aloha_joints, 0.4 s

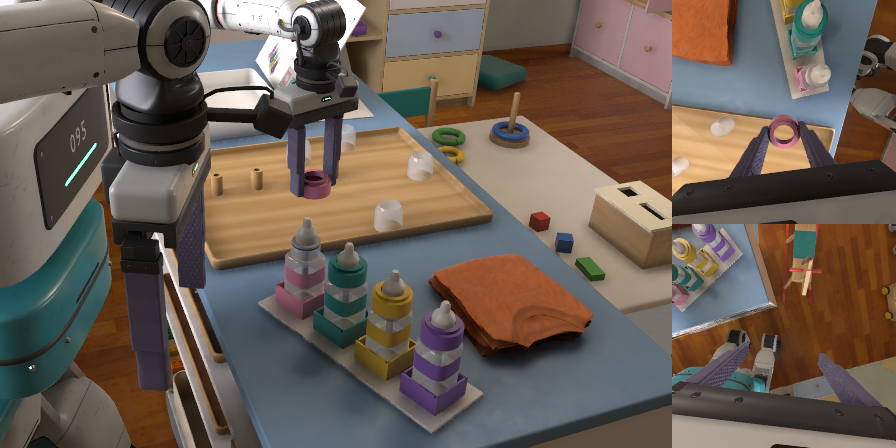R joints -12 135 45 122 -40 85 -127, 301 -219 323, 0 0 -100, 0 -100 0, 128. L joints 91 76 -82 117 -86 98 -6, 380 356 159, 0 1 -100, -74 -67 -1, 54. Torso joints 296. Base. Camera 452 -757 760, -2 85 -52, 100 6 5
[1.594, 1.322, -1.435, 2.048, -1.505, 1.714, -0.109, 0.42, -0.209, 2.350, 0.779, 2.136, -0.698, 1.490, -2.213, 1.00, 0.296, 0.000, 0.000, 0.000]

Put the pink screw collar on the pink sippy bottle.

[1.664, 1.213, -1.403, 2.242, -1.378, 1.755, 0.476, 0.34, -0.212, 2.349, 0.776, 2.144, -0.703, 1.480, -2.210, 1.00, 0.299, 0.000, 0.000, 0.000]
